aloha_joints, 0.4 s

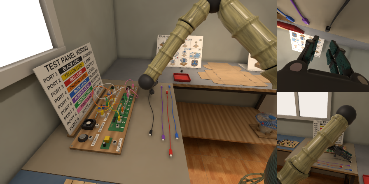R joints 139 31 9 113 -100 -93 -28, 649 -557 52, -9 -93 -37, 100 -10 0, 34. Torso joints 457. Camera 599 305 462, 15 -85 -51, -98 -17 0
[2.421, 0.535, 0.153, 1.970, -1.751, -1.620, -0.496, 0.30, 0.457]

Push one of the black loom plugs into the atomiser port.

[2.405, 0.528, 0.144, 1.975, -1.767, -1.613, -0.489, 0.30, 0.457]
